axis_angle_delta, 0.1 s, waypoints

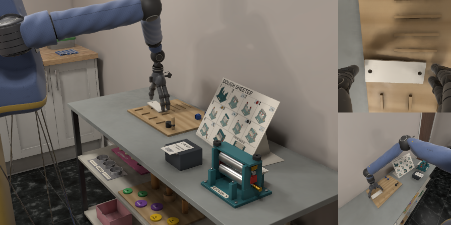R 758 197 52, -1 7 -100, 20 -98 -7, 152, tips 0 -89 177, 15 88 178, -15 87 178. Base. Camera 195 -2004 812, 26 90 -34, 96 -28 -3

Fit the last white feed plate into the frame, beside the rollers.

position: 0.0 0.0 -1.4; rotation: 0.56 -0.83 -0.08 0.2; gripper: 14.9; thumb: 0.0 0.4 0.1; index: 0.0 -0.3 0.1; middle: 0.0 -0.2 0.0
base: 0.0 0.0 0.0
